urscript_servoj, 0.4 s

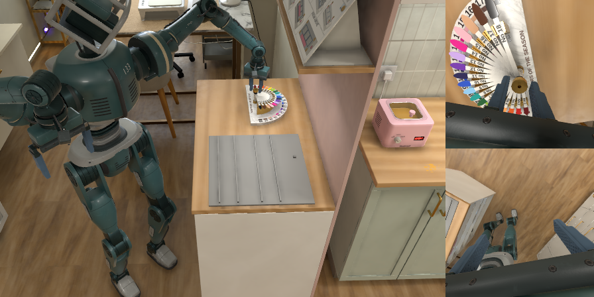R joints -15 132 41 98 -46 100 -147, 375 -301 506, 0 0 -100, 0 -100 0, 110. L joints 34 107 -89 74 128 -47 -120, 149 712 98, 0 0 -100, -95 -31 0, 34. Torso joints 488. Base. Camera 1137 -554 1191, -51 53 -68, 73 68 -1
servoj([-0.2696, 2.3056, 0.7158, 1.7165, -0.8099, 1.7428, -2.5579]) # right
rq_move(0) # right
servoj([0.5927, 1.8663, -1.5546, 1.2882, 2.2396, -0.8141, -2.1008]) # left
rq_move(176) # left
set_torso([0.488])
set_base([0.000, 0.000, 0.0000])

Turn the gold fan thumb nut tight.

servoj([0.4777, 1.8686, -1.4898, 1.2894, 2.3029, -0.7864, -1.2836]) # left
set_base([0.000, 0.000, -0.0001])
